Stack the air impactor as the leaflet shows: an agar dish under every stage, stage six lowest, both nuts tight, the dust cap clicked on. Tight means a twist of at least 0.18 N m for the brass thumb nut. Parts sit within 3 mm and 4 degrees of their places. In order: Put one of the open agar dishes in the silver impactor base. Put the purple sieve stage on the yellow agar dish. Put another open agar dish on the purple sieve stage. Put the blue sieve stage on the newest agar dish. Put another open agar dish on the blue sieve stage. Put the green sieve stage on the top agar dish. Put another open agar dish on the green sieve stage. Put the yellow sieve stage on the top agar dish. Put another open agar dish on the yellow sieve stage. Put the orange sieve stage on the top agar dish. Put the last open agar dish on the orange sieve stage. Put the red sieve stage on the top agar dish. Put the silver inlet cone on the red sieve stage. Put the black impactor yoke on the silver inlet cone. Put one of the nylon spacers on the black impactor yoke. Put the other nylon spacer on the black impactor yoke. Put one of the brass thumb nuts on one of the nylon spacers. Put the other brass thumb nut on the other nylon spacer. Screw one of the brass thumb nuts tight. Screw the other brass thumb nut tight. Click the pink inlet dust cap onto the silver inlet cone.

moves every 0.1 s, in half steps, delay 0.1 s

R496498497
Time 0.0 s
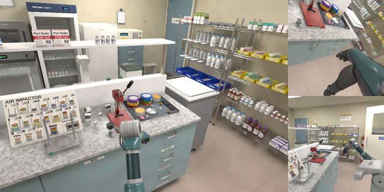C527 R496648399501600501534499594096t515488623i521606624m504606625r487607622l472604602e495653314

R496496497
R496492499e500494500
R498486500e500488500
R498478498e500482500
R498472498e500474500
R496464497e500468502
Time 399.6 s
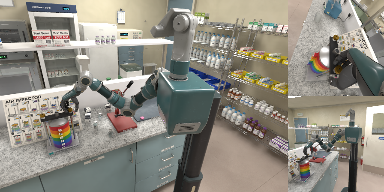C527 R396633458500600500400500492040t515521624i521573625m504578626r488574622l473576610e480638478

R496500538m500494499r499500500
R478500520i499496500r500501500
R460498495i499494500m500499500
R470498462i500498500m500501500
R492498445
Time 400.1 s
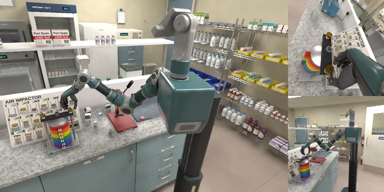C527 R390633464501600500400501493037t515520624i521573625m504572625r488574621l473576610e478635480

R516498460i500501500m500501500
R527498487e514514494
R523500514
R510500524
hold
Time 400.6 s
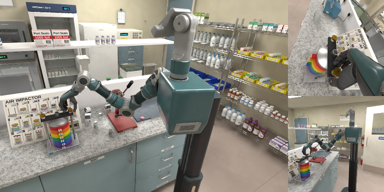C527 R393634460500600500400500493038t515520624i521573625m504573625r488574621l473576610e479637478

R501500504
hold
hold
Rt500502500i500497500m500498500r500498500l500499499
Rt500508500i500492500m500492500r500492500l500494499
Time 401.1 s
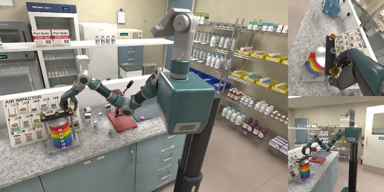C527 R393634460500600500400500493038t515520624i521573625m504573625r488574621l473576610e479637478

Rt500511500i500488500m500488500r500489500l500490500
Rt500511500i500489500m500489500r500489500l500488500
Rt500503500i500500499m500495500r500495500l500495500
Rt500505498i500495498m500500499r500495500l500494500
Rt502518494i499489496m500497498l500497500
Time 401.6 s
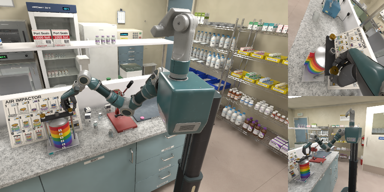C527 R393634460500600500400500493022t515528625i521566626m504564626r488562621l473564609e479637478

Rt503527489i499482494m500493496
R503498497500502500500i499483495
R503498497500510500500t503526490i499482494m501492497l500499500
R503498497500518500500i499481494m501492497
R503498497501524501500t504526490
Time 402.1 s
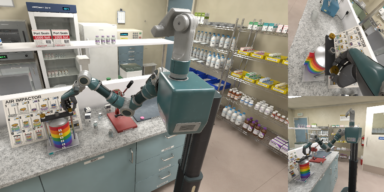C527 R393634460500600500400500498019t514531623i521565625m504564625r488559621l472561609e479637478

R503498497501524501500t505527489m500491497
R501498499500524500500t506528489i499481494
R501498499500524500500t506528488i499480493
R501498499501524499500t506529488
R503498497501524499500
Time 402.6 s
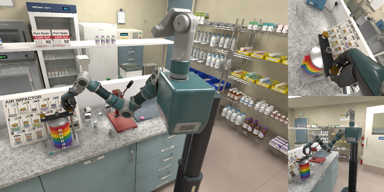C527 R393634460500600500402500522018t514531624i523565626m503563625r488559621l472560609e478638474

R503498497500524500500
R503498497500524500500t506528489i497481494
R503498497500522500500
R503500497501522499500t506526490i498482494
R501500499501524499500
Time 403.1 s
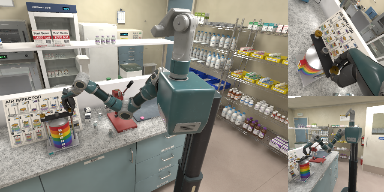C527 R393634460500600500408500540018t514531624i521565626m503563625r488559621l472560609e476639471

R501498499501524499500t506525491m501493497
R503498497500524500500t506524491i499483494
R503500497501524501500
R503500497500524500500
R503498497501522499500
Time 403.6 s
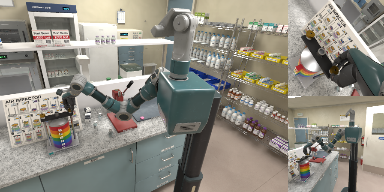C527 R393634460500600500419500559019t514530624i522565626m504563625r488559621l472560609e474638467

R503498497501518499500
R503498497500512500500
R503498500500508500500
R503498500500508500500t508525491
R503500497500508500500
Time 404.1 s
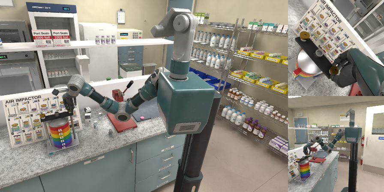C527 R393634460500600500428500569019t514531624i522565626m504564625r488559621l472560609e472638464

R503498497500508500500
R503498497500508500500
R503500497500510500500
R503498497500510500500
R501498499501508499500
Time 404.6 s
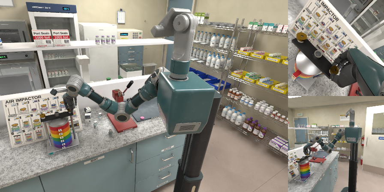C527 R393634460500600500433500575019t514530624i522565626m504564625r488559621l472560609e471637462

R501498499501508499500
R504498499500508500500
Rt509526490i498483494
hold
hold
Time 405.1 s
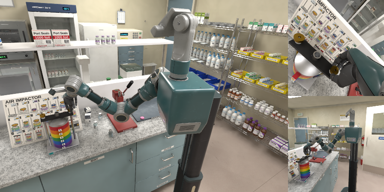C527 R393634460500600500437500577019t515530624i522565626m504564625r488559621l472560609e471637461

Rt504513496i499491497m500496498
Rt499500500i501500500m500500501
Rt499499500i500501500m500501500r500501500l500501500
Rt500498500i500501500m500502500r500502500l500502500
Rt500498500i500502500r500503500l500503500
Rt500498500i500502500m500503500r500504500l500504500
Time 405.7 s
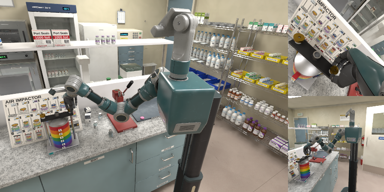C527 R393634460500600500437500577024t514528624i522567626m504566625r488560621l472562609e471637461

Rt500492500i500508499m500508500r500509500l500510500
Rt501493500i499506499m500507500r500510500l500510500
Rr500510500l500510500
hold
R501500499500486500500
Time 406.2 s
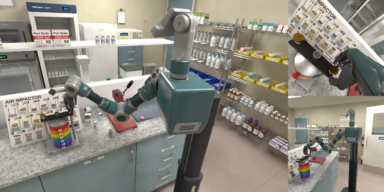C527 R393634460501600500437500578038t515521624i522574625m504573625r488571621l472573609e471637461

R501500499500462500500i500499500
R504498501499442501500
R506496500499436501500
R504498499499436501500
R503498497499436501500
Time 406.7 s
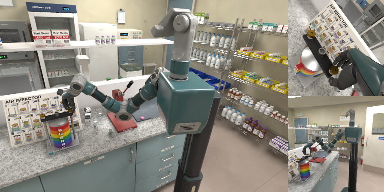C527 R393634461501600500413500550038t515520624i521573625m504573625r488574621l472576609e475638468

R501498499499434501500
R503498500499434501500
R504498499499450501500
R504498499499476501500
hold
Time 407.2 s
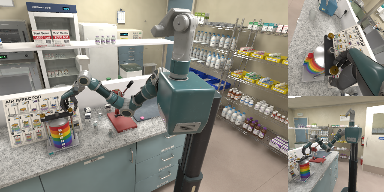C527 R393634461500600500400500494038t515520624i521573625m504573625r488574621l472576609e479637477

hold
Rt500502500i500498500m500497500r500497500l500497500
Rt500508500i500493500m500491500r500492500l500492500
Rt500511500i500489500m500488500r500488500l500488500
Rt500511500i500489500m500492500r500489500l500490500
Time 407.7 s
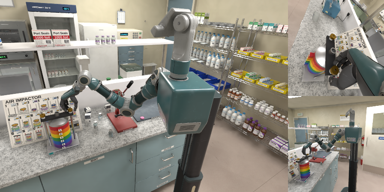C527 R393634460500600500400500493029t515524624i521569625m504568626r488569622l472571609e479637477

Rt500503500i500501500m500494500r500495500
Rt501503499i499497499m500497499r500496500l500496500
Rt502516495i499490497m501494498
Rt503527490i499483495m501492496
R503498497500502500500t503529488i499482494m501490495
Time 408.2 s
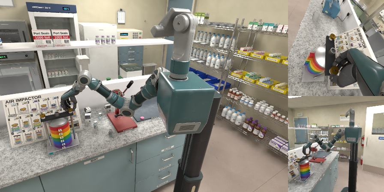C527 R393634460500600500400500493020t515530624i521566625m504563626r488560622l472561609e479637477

R503498497500510500500
R500498497501518499500t504529488i499480494m500489496r500498500l500498500
R500498497501522499500
R500498497500524500500t506530487i499480493m501488495
R501498499501524501500t506529488i499482493m501489495
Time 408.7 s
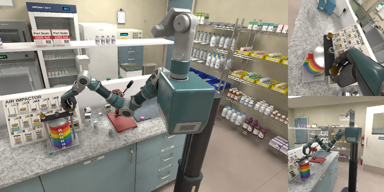C527 R393634460501600500400501504018t513531624i522565626m503563626r488558622l472559609e478638476

R501498499501524501500t507526490i499484494m501490496
R501498499501524499500t508525491i498486495
R501498499501524499500t509524492i498487496
R503498500500518500500t510523492i498488496m500491496
R504498499500512500500t510522492
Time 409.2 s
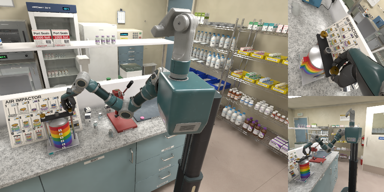C527 R393634460500600500404500527018t511530624i522563625m504563626r488557622l472559609e477638472

R504498499500510500500m500491497
R503498497500510500500
R503498497501508501500t510524492
R503498500501508501500
R503498500500508500500
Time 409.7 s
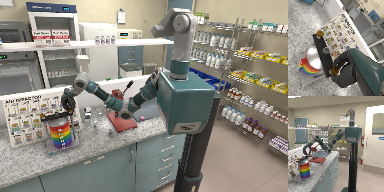C527 R393634460500600500406500534019t512530624i522564625m504563626r488557622l472559609e477639471

R501498499501510499500
R501498499500500500500t511524491
hold
hold
hold
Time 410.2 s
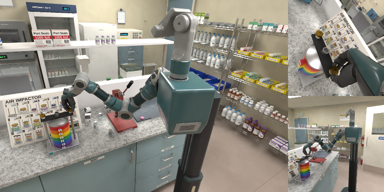C527 R393634460500600500406500535019t513530624i522564625m504563626r488557622l472559609e476639471

R503498497
hold
R503498497500506500500
R503498497500514500500t511523492i498487496
R503498497500516500500
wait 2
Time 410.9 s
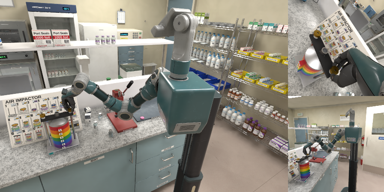C527 R393634460500600500409500542019t514530624i521564626m504563626r488557622l472559609e476639469

Rt508517495i499490497m500494497
Rt502505499i500497499m500498499
Rt500499500i500501500m500501500r500501500l500501500
Rt500499500i500501500m500501500r500502500l500502500
Rt501498500i500502500m500502500r500503500l500503500
Rt501498500i500502500m500502500r500503500l500503500
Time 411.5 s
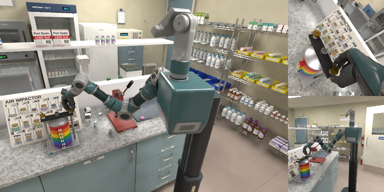C527 R393634460500600500410500543023t512528624i522566626m503565626r488558622l472560609e476639469

Rt502494500i500506500m500507500r500508500l500508500
Rt501492500i500508500m501508500r500509500l500510500
Rt501494500i500505500m501506499r500510500l500510500
Rr500508500l501508500
Rt501500500
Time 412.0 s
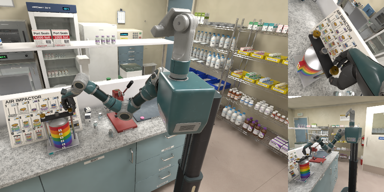C527 R393634460500600500410500543038t514520624i522574626m504573626r488570622l472572609e476639469

Rr500503500
hold
hold
R504486501t500497500i499503499m500503500r500503500l500504500
R509472503500496500500t500496500m500504500r500504500
R526468511500488500500i500503500l500504500
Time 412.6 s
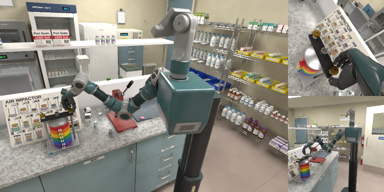C527 R393632461500600500410500543041t515519624i521575625m504575625r488575622l473577609e475638469

R548478522500478500500
R574510536500466500500
R590542545500458500500
R600566547500458500500
R602576544499462501500
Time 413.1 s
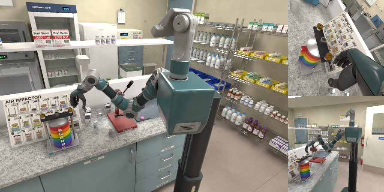C527 R407633468500600500402500520046t515517624i521577626m504577625r488578622l473580609e488642479

R601582539500470500500
R601584534499476499500
R601588528499484499500
R602588527500492500500e647510472
R605584530e644500464
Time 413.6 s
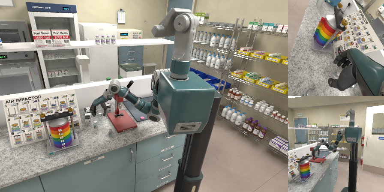C527 R436657479500600500400500493046t515517624i521577626m504577625r488578622l473580609e535651482

R608576535500498500500e637484465
R610558548500496500500e630468475
R613542562501496499500e617456486
R609522575501494499500e602448498
R605508585500492500500e585442510
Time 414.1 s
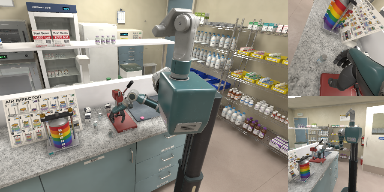C527 R462672490499600500401499490046t515517624i521577626m504577625r488578622l473580609e563645476

R598500592500486500500e568440519
R595500595500482500500e551444525
R588500596500478500500e536450532
R582504596501476499500e519458538
R569516587501478499500
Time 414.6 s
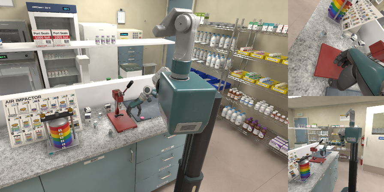C527 R488674515499600500403499476046t515517624i521577626m504577625r488578622l473580609e580630480

R558528573500480500500
R540538547500486500500
R524544527501492499500
R510538510
R501524501501498499500
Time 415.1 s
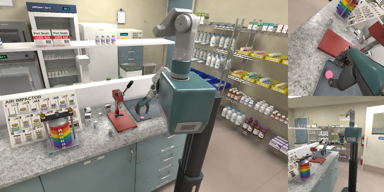C527 R502682532499600500408499462046t515517624i521577626m504577625r488578622l473580609e580626486

R499510499
hold
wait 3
R497500497
R494500497
hold
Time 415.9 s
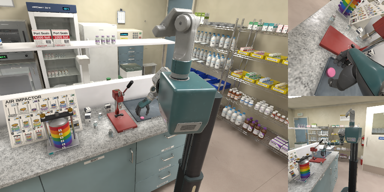C527 R502685532500600500408500461046t515517624i521577626m504577625r488578622l473580609e579627486

hold
hold
R497508497
R499516499
R499524499
R499528499
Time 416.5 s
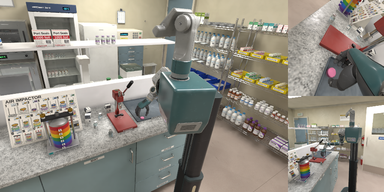C527 R502687533500600500408500461046t515517624i521577626m504577625r488578622l473580609e578628486

R499524499
R497514497
R499506496
hold
hold
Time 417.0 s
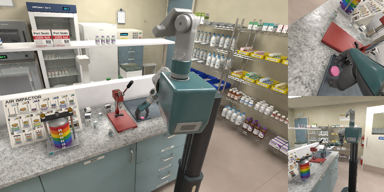C527 R502692533500600500408500461046t515517624i521577626m504577625r488578622l473580609e577630486

hold
Rt500506500i500494500m500495500r500494500l500496500
Rt500512500i500488500m500489500r500489500l500490500
Rt500512500i500487500m500488500r500488500l500489500
Rt500510500i500494500m500489500r500493500l500490500
R499500499t500499500m500499500r500494500l500495500
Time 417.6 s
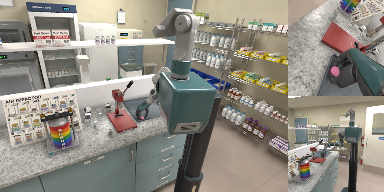C527 R502692532500600500408500461026t515525625i521566626m504567626r488566622l473569610e577630485

R499500499t501511497i499494498m500498498l500495500
Rt502523492i499488496m500495497
Rt503531488i499484494m500492496
hold
Ri499482494m501489496r500498500l500498500
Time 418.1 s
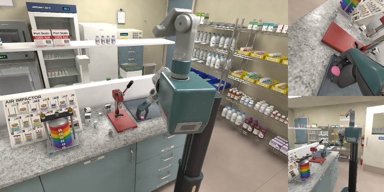C527 R502692533500600500408500461023t515529623i521566625m503569625r488562622l473564610e577630486

R497492497t502523492i499484495m501489497
R497482497t501517495i499487496m501490497
R499474499
R500474497
R500480497m501491497
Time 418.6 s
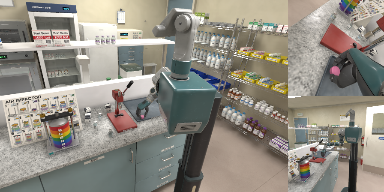C527 R502688533500600500408500461023t515528624i521565625m503568625r488560622l472562610e577629486

hold
hold
hold
R494488494
R488476486500504500500
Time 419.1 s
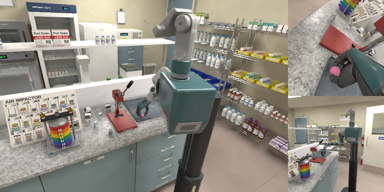C527 R502686533500600500408500461023t515528624i521565625m504568625r488560622l472562610e578628486

R474466466500510500500
R457462444500518500500
R438466420501526499500
R425472405500532500500
R415476401500532500500t500521493e480540466
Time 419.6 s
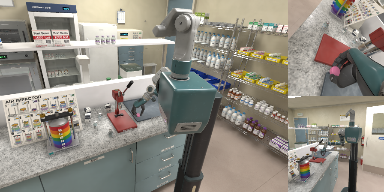C527 R489677517500600500402500479023t515528624i521565625m504568625r488560622l472562610e581630480

R409480404500530500500t501524492i499486496m501490497e460552469
R402482411500528500500t501526490i499484495m501489496e440558478
R397484420499526501500t502528490e423562484
R390482430499524501500e402562492
R386478437500520500500t503527490e385558497
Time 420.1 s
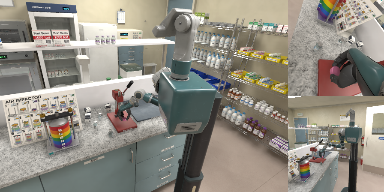C527 R466673496499600500400499502023t514529624i522565625m504568625r488560622l472562610e569642474

R386466445500518500500e374546506
R388454452500516500500e367534510
R395438459500514500500e362520516
R400424465500510500500t503524491i499486495e357506518
R406414470500510500500t502518494i499489497m500491497
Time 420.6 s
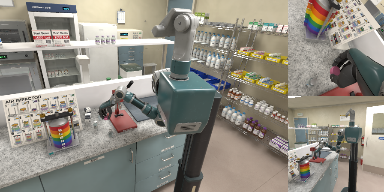C527 R434658483500600500402500518023t514529624i522565625m504568625r488560622l472562610e528653477

R409410473500510500500
R410412469501512501500
R409418462501516501500
R406424453500520500500
R404432446500522500500
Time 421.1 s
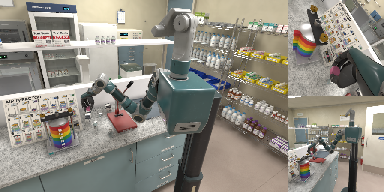C527 R411638476500600500405500530023t515529624i522565625m503568625r488560622l472562610e498648478

R404442441501524501500
R407452438501526501500t501520493i499487496m501490496
R417464439501526501500
R428474447500524503500t502523492i499486495m501489496
R444490457500518503500t502526491i499485495
